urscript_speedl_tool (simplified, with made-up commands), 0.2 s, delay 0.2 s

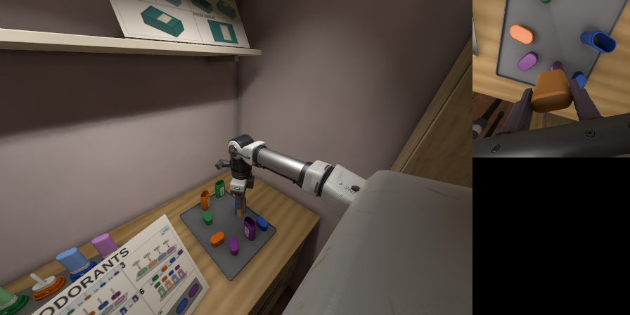R 16 439 427, 0 100 0, 25 0 97, 50. Base. Head -42 31. Camera 651, 0 51 86, 100 0 0

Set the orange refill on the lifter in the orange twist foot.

speedl(in_tool([0.279, -0.054, 0.000, 0.00, -0.03, 0.30]), a=5)
rq_move(149)
set_base([0.000, 0.000, 0.00])
set_head([0.00, 0.00])
